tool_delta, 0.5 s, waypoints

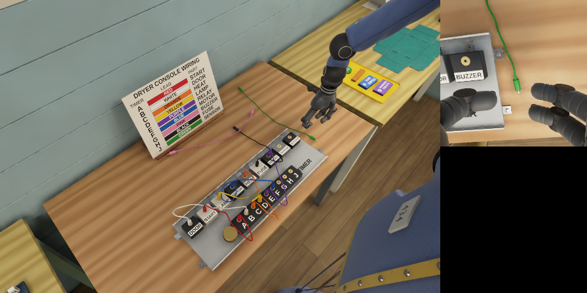R 387 932 823, -3 100 -3, 83 4 55, 40, tips 0 -32 158, 15 31 160, -15 30 160. Base. Camera 1031, -1 80 60, 100 2 0

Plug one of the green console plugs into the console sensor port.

R501503571492492462499t500501500i500500500m500500500 B500500500
